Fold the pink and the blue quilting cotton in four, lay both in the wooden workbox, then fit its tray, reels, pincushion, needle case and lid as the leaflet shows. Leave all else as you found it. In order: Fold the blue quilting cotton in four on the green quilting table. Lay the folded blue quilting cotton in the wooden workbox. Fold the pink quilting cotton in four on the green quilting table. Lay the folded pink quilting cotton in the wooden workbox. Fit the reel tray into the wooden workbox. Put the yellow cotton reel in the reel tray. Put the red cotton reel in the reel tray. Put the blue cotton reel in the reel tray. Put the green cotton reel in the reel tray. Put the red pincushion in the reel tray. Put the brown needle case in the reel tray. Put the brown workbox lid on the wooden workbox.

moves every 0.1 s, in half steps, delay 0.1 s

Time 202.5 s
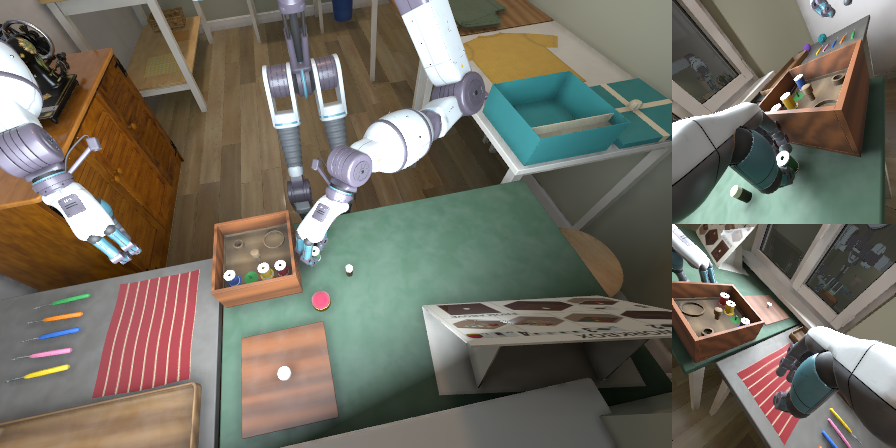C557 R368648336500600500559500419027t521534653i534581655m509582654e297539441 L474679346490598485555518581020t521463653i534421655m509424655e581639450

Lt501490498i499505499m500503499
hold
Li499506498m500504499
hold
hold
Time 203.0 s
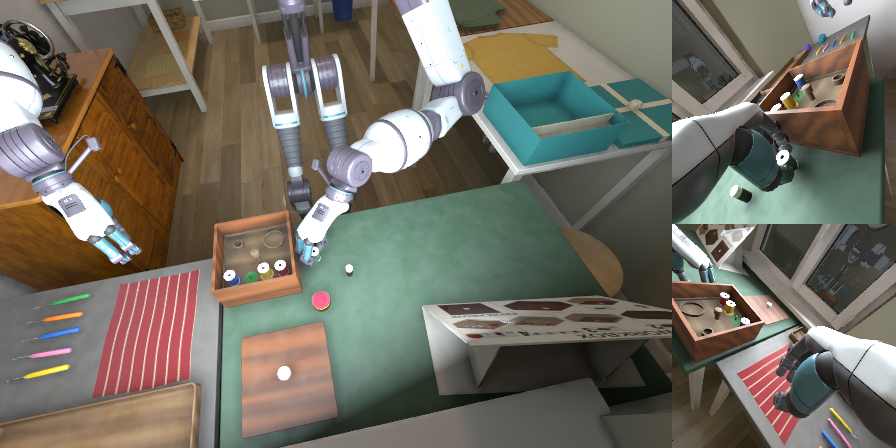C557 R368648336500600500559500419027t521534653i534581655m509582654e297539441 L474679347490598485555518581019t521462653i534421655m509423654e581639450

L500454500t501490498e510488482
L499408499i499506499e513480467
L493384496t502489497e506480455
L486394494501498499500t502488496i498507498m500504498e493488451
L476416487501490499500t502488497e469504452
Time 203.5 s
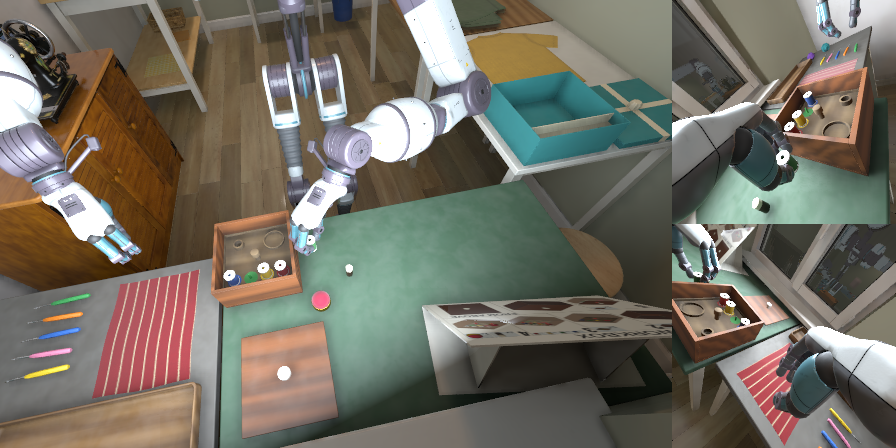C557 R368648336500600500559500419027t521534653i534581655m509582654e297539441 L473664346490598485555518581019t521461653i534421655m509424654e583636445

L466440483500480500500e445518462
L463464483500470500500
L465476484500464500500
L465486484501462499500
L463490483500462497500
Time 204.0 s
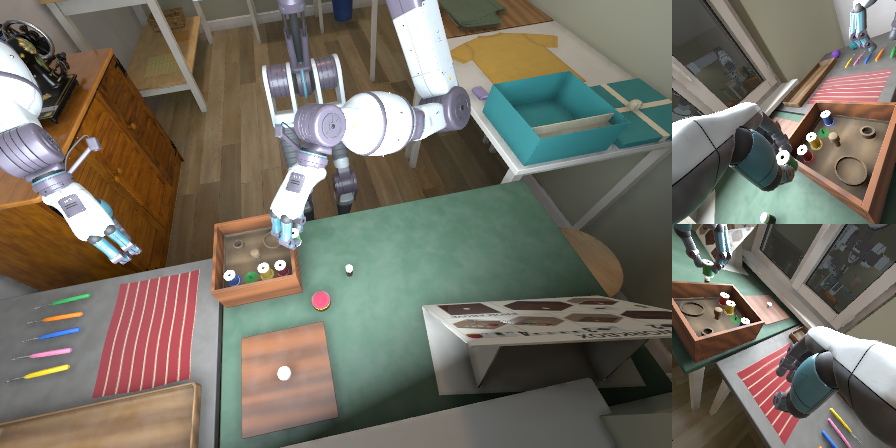C557 R367648336500600500559500419027t521534653i534581655m509582654e297539441 L465649342493598484535517592018t521461653i533421655m509424654e569641436

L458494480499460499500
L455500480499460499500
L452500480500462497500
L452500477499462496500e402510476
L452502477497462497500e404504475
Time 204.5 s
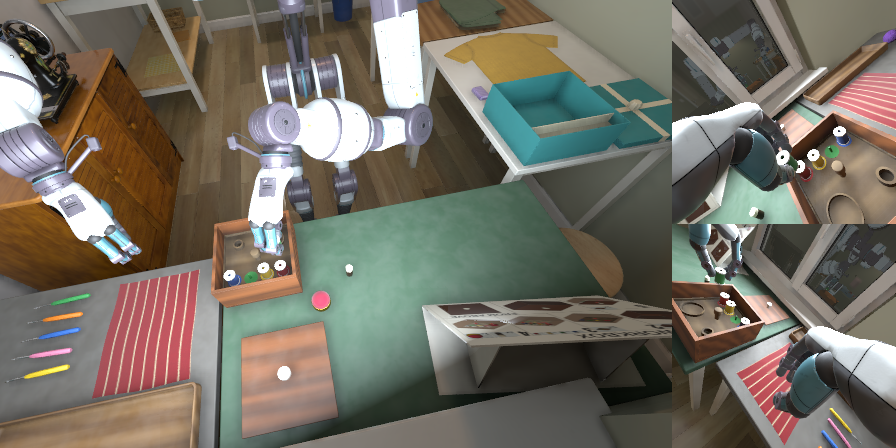C557 R368648336500600500559500419027t521534653i534581655m509582654e297539441 L454648337499599484501516599018t521461653i533421655m509424654e543649432

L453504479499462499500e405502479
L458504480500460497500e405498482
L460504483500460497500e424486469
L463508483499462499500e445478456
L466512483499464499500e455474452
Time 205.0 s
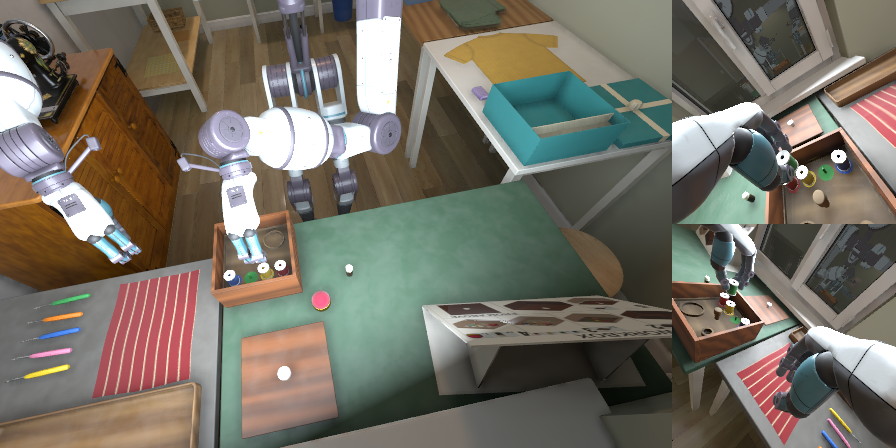C557 R367648336500600500559500419027t521534653i534581655m509582654e297539441 L443649332506599484467517593018t521461653i533421655m509424654e520648426

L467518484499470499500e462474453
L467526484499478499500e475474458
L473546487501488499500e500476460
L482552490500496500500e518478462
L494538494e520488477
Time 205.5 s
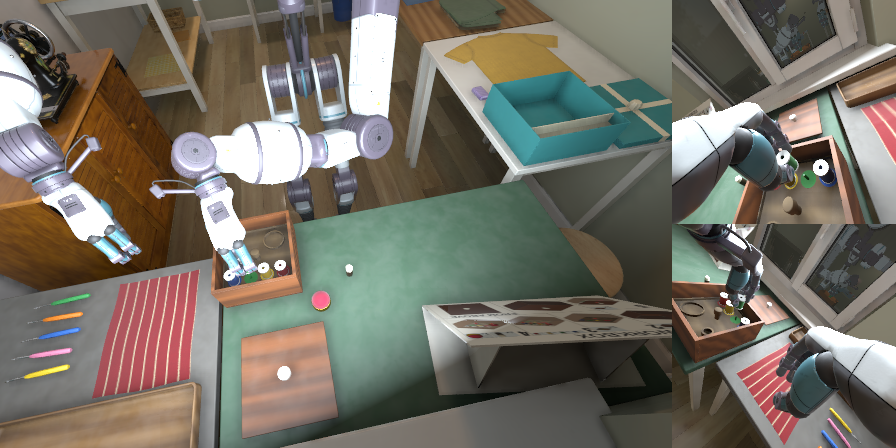C557 R367648336500600500559500419027t521534653i534581655m509582654e297539441 L435657328510598485449518584018t521461653i533421655m509424654e512641414

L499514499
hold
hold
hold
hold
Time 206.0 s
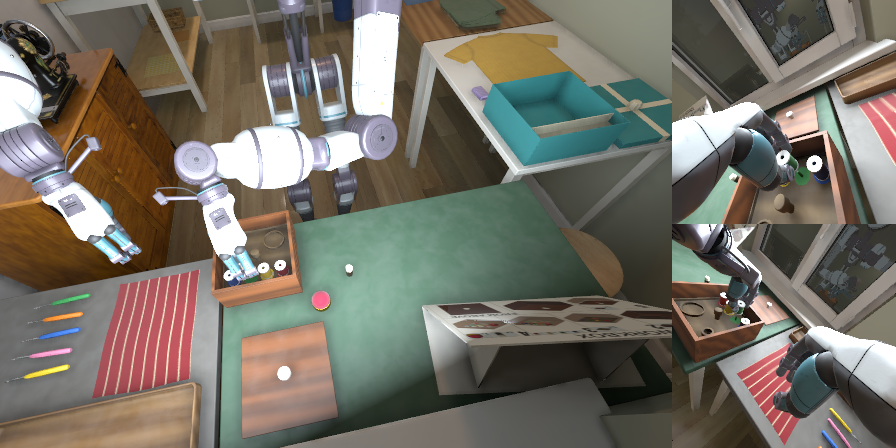C557 R368648336500600500559500419027t521534653i534581655m509582654e297539441 L435660328509598485449518584018t521461653i533421655m509424654e515640412

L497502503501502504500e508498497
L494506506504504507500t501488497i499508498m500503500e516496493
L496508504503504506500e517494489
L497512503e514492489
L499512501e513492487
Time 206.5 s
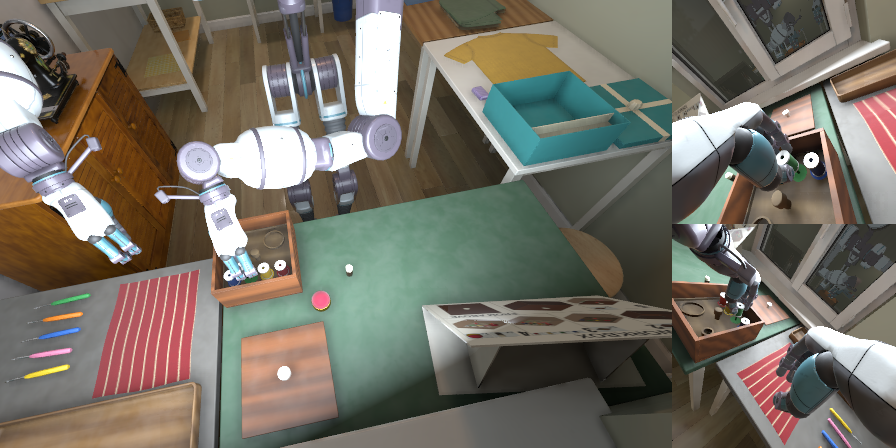C557 R368648336500600500559500419027t521534653i534581655m509582654e297539441 L434662328506599487450515585018t521461653i534421655m509424655e517639410

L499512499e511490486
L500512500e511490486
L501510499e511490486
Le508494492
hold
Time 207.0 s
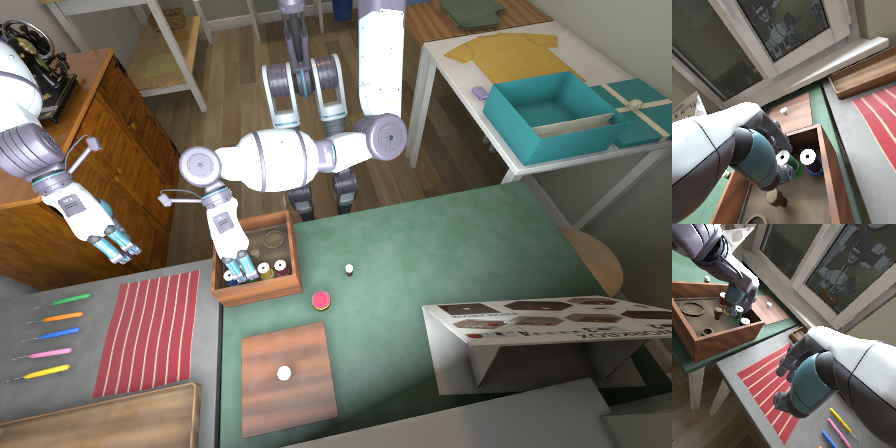C557 R368648336500600500559500419027t521534653i534581655m509582654e297539441 L434665328506599487450515586018t521461653i534421655m509424655e520637407

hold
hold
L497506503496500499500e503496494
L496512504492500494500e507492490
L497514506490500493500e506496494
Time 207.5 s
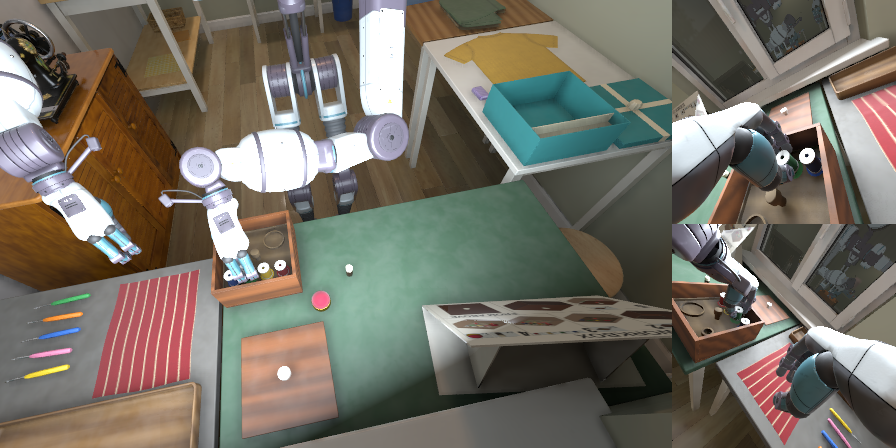C557 R368648336500600500559500419027t521534653i534581655m509582654e297539441 L433665329507599485450517585018t521461653i534421655m509424655e521636406

L497512506492500494500t501491498i499506499m500503499
L499508504494500497500t500497499i500502499m500501499
Lt500501500i500500499m500499500
L499502501i500499500
Lt500501500m500499500
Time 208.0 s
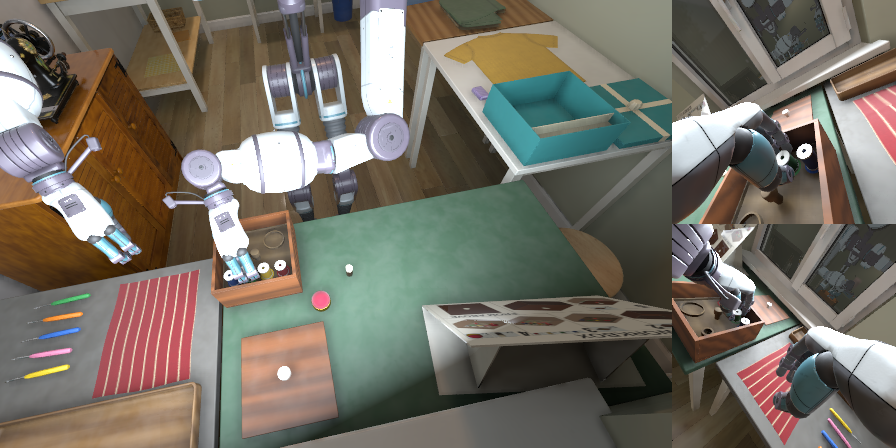C557 R368648336500600500559500419027t521534653i534581655m509582654e297539441 L433668329510597479451523584021t521463653i534420654m509423655e521636405

Lt500501500i500499500m500499500
Lt500503500i500497500m500497500
Lt500503500i500496500m500496500
Li500498500
Li500501500
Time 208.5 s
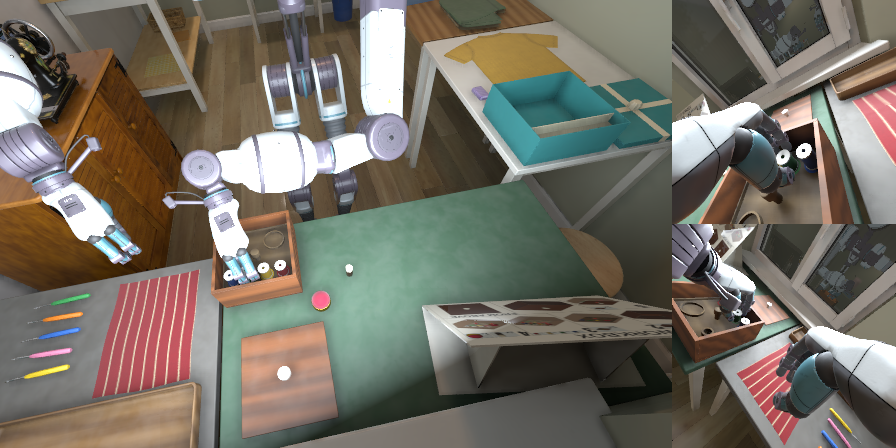C557 R368648336500600500559500419027t521534653i534581655m509582654e297539441 L433668329510597479451523584028t521465653i534416655m509419655e521636406

Li500502500
hold
hold
hold
L500478500
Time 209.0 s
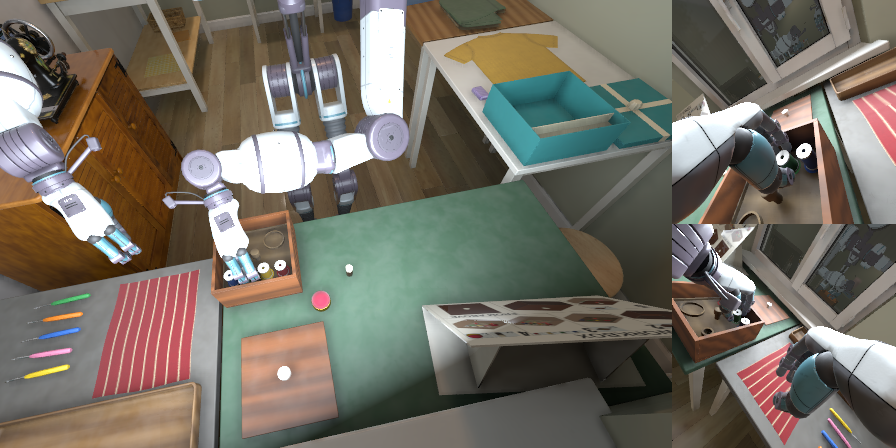C557 R368648336500600500559500419027t521534653i534581655m509582654e297539441 L433668329510597479451523584028t521466653i534418655m509418655e521636406

L500454500e508476469
L500430500e513458451
L507422501
L538430513503506500500e537492492
R506502500501502499500t500499500i500502500m500501500 L571450525506512500500e575504510
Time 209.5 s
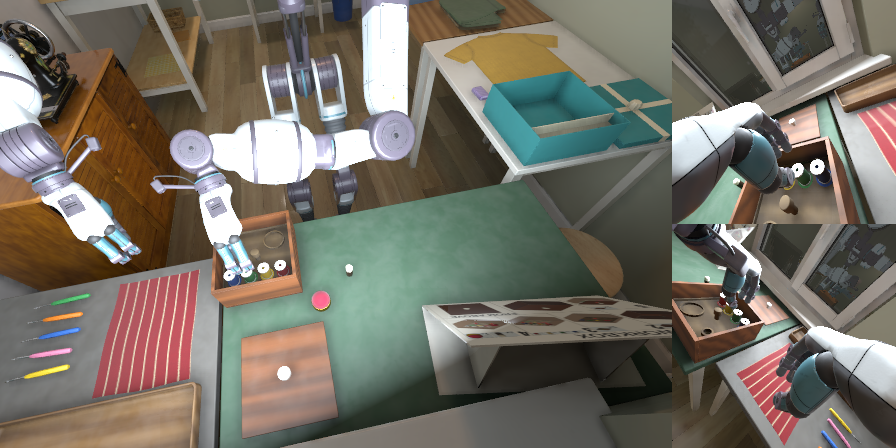C557 R368648336500600500559500419027t521534653i534581655m509582654e297539441 L434655329510597479451523584028t521466653i534418655m509418655e523630399

R531498494500510500500t500498500m500502500 L585474528506514500500e593504517
R559496489500520500500 L579488525504514499500e591500520
R575500487500526500500i500501500 L576500525506516500500e591500525
R582500483500530500500t501498500i500502500m500502500 L582500525506516500500e600496530
R589500482499534501500t501499500i500501500m500501500 L589500530506516500500e607490537
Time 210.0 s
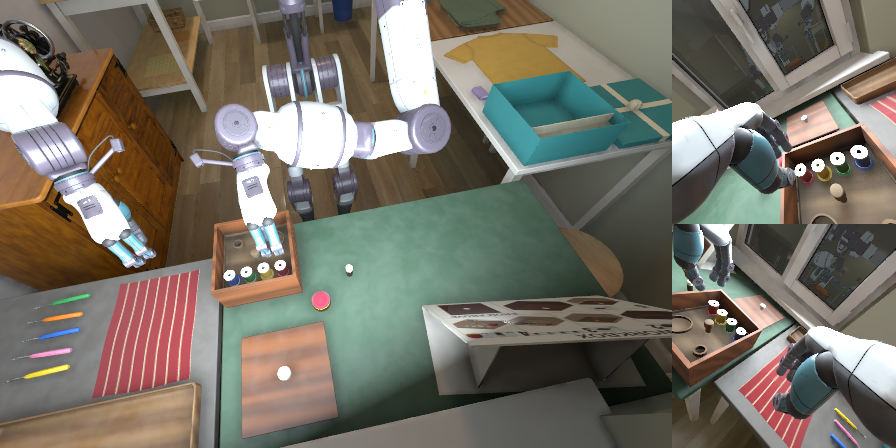C557 R380648334500600501546500411031t521533653i534583655m509584654e298542435 L455648337507598482464519591028t521466653i534418655m509418655e545631403

R599500480499536501500t500496500i500504500m500504500 L596500534506518500500e615484544
R605498480499538501500t500499500i500501500m500501500 L602500534507518501500e622478551
R607498480500538500500t500496500i500504500m500504500 L605502537508518500500e623472558
R607500480500538500500t500499500i500501500m500501500 L603500535508518500500e623464564
R605500480499538501500t500496500i500504500m500504500 L603498535507520501500e622454568
